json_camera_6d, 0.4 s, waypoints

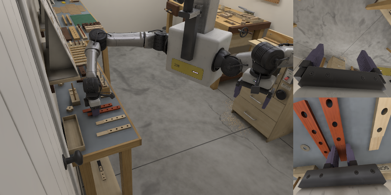R -282 78 1187, -2 81 59, 39 55 -74, 23. L 391 3 810, -2 81 59, -76 -40 52, 94. Base. Camera 784, 2 -81 -59
{"right": {"position": [-0.282, 0.078, 1.187], "rotation": [0.918, -0.215, 0.332, 0.395, 0.550, -0.736], "gripper": 0.023}, "left": {"position": [0.391, 0.003, 0.810], "rotation": [-0.650, 0.433, -0.624, -0.760, -0.396, 0.516], "gripper": 0.094}, "base": [0.000, 0.000, 0.000]}

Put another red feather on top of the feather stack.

{"right": {"position": [-0.288, -0.050, 1.216], "rotation": [0.998, 0.056, -0.040, -0.065, 0.586, -0.808], "gripper": 0.000}, "left": {"position": [0.390, 0.003, 0.810], "rotation": [-0.650, 0.433, -0.624, -0.760, -0.396, 0.516], "gripper": 0.094}, "base": [0.000, 0.000, 0.000]}
